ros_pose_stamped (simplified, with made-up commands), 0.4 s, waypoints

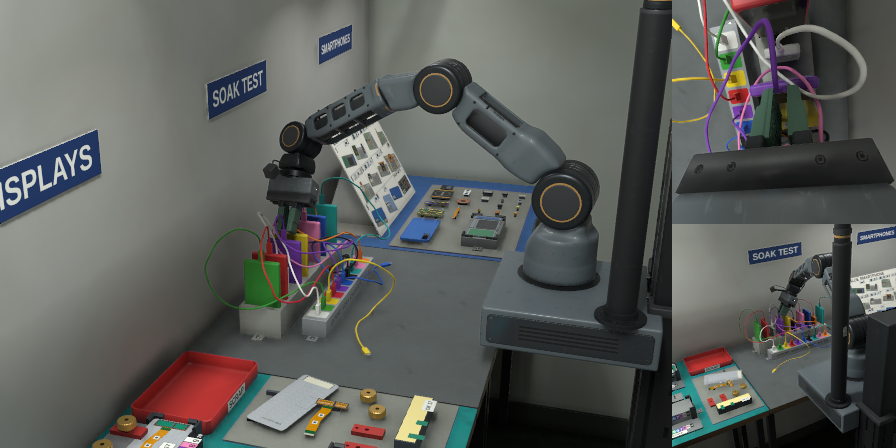R 615 44 176, -1 51 -86, 100 2 0, 10. Base. Camera -23 1650 802, 30 -89 -34, -95 -31 0
pose: {position: {x: 0.6148, y: 0.0438, z: 0.1762}, orientation: {x: -0.674, y: -0.689, z: -0.186, w: 0.191}}
gripper: {position: 0.0104}
base: {forward: 0.0000, left: 0.0000, turn_left: 0.000}

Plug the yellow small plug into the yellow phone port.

pose: {position: {x: 0.6144, y: 0.0408, z: 0.1830}, orientation: {x: -0.677, y: -0.688, z: -0.181, w: 0.187}}
gripper: {position: 0.0254}
